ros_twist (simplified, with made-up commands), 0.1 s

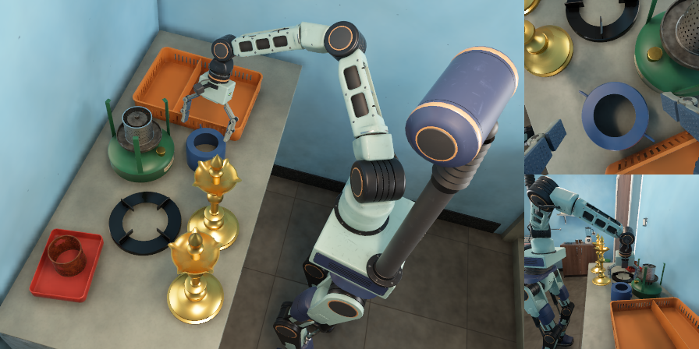R 570 -102 154, 1 38 -92, 100 1 1, 137. Base. Camera 50 813 1417, 19 -55 -81, -89 -45 10

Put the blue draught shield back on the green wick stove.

twist: {linear: {x: -0.006, y: -0.005, z: -0.044}, angular: {x: 0.00, y: 0.00, z: 0.10}}
gripper: {position: 0.137}
cmd_vel: {linear: {x: 0.000, y: 0.000}, angular: {z: 0.00}}
